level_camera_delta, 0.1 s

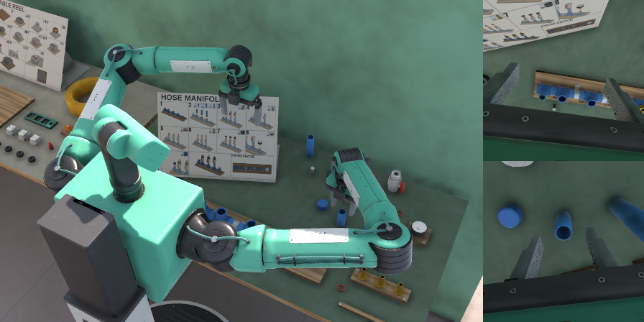R 258 1355 1113, 0 100 0, 78 0 -63, 56. L -54 1139 1317, 0 100 0, 87 0 -49, 110. Base. Camera 1443, -3 71 70, 100 5 0

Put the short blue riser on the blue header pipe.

R501527501500500500500 L500500500500500500500
